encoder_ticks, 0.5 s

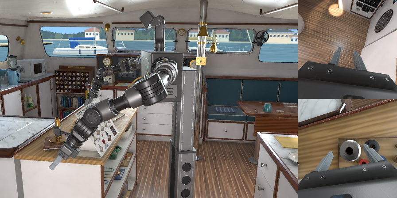R joints 41 79 -55 93 -50 -22 -68, 497 -625 164, 45 -16 -88, -33 -94 0, 94. L joints 86 71 -113 96 -24 -12 -81, 591 498 192, 63 -11 -77, -17 -99 0, 37. Torso joints 931. Camera 404 1560 707, -18 -96 -23, -98 18 1
2510,2948,1421,3109,1478,1802,1279,94,3031,2860,761,3145,1773,1906,1122,37,931

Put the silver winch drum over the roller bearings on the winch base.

2492,2939,1412,3093,1510,1798,1265,94,3031,2860,761,3145,1773,1906,1122,37,931
